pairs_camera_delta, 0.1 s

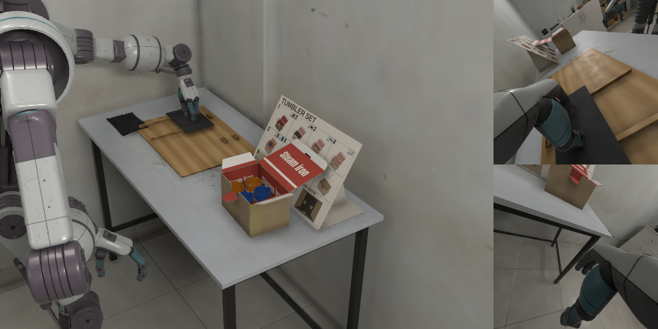R -373 320 1877, 1 85 52, 100 1 -3, 97, tips 22 -1 153, 30 117 154, 6 117 154. L -232 -192 2571, 1 86 51, -51 -43 74, 23, tips 21 -27 153, 22 -87 155, 8 -55 83. Base. Camera 1926, -1 -86 -52

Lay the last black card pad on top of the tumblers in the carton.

R: position x=+0 y=+0 z=+0 grip=+1 index index_x=+0 index_y=+0 index_z=+0 middle middle_x=+0 middle_y=+0 middle_z=+0 | L: position x=+0 y=-12 z=-8 grip=-15 thumb thumb_x=+1 thumb_y=-15 thumb_z=-3 index index_x=+2 index_y=+14 index_z=-3 middle middle_x=+1 middle_y=+0 middle_z=-3 | base forward=+0 left=+0 turn_left=+0.0
